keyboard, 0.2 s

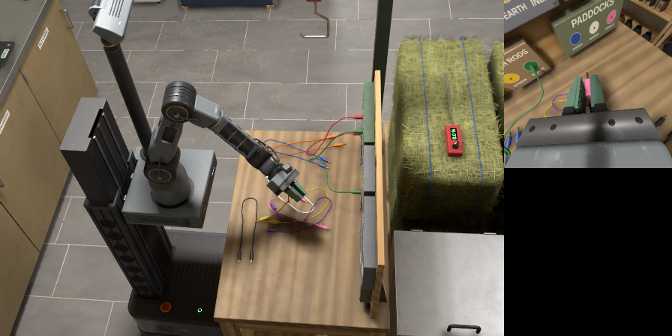R -9 1626 1116, 68 48 -56, -61 -8 -79, 12. Base. Camera 1812, -8 79 60, 99 10 0

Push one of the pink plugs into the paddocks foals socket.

> a17 r51 s18 k1 e1 l1 x5
